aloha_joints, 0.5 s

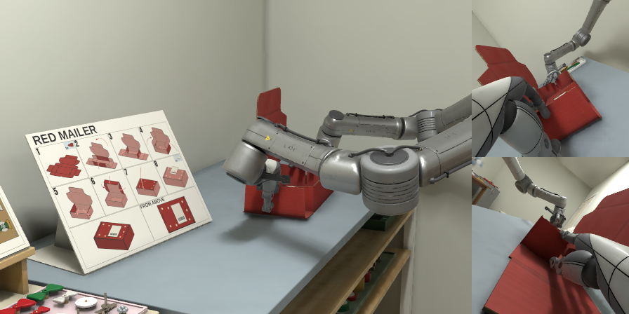R joints 35 55 -33 93 126 -58 -70, 612 -191 748, 6 55 -83, 9 83 55, 59, tips 26 88 116, 35 157 102, 6 170 106, -25 160 101. L joints 49 60 -40 91 132 -63 -66, 627 200 819, 0 -48 -88, -2 88 -48, 22, tips 15 -24 122, 17 -77 123, 7 -47 80, -11 -44 71. Torso joints 569. Camera 222 1728 1259, 30 -93 -21, -95 -31 0
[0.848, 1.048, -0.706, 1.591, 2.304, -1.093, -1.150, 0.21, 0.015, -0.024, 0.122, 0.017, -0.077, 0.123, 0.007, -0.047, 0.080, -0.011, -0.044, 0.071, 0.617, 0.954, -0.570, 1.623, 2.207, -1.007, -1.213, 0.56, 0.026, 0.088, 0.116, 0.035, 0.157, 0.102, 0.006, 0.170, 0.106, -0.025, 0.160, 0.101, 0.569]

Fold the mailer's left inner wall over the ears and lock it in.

[0.929, 0.985, -0.762, 1.683, 2.233, -0.966, -1.003, 0.23, 0.015, -0.023, 0.122, 0.016, -0.080, 0.124, 0.007, -0.047, 0.080, -0.011, -0.044, 0.071, 0.628, 0.956, -0.601, 1.627, 2.173, -1.005, -1.195, 0.55, 0.027, 0.089, 0.116, 0.046, 0.155, 0.100, 0.006, 0.170, 0.105, -0.029, 0.151, 0.110, 0.569]
